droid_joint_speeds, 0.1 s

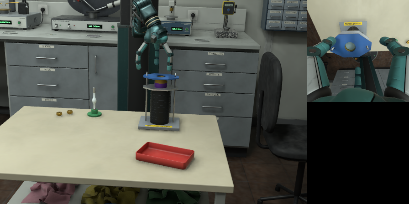R joints 4 30 94 31 -97 139, 561 21 260, -1 0 -100, -67 -74 1, 121, tips 0 -69 153, 59 34 153, -59 34 153. Torso joints 726. Base. Camera 2146 -159 602, -95 11 -30, 10 99 3

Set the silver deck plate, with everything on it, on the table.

[-0.12, 0.06, -0.11, -0.02, 0.06, 0.02, 0.18, 0.000, 0.000, 0.000, 0.000, 0.000, 0.000, 0.000, 0.000, 0.000, 0.000, 0.000, 0.000, 0.00]
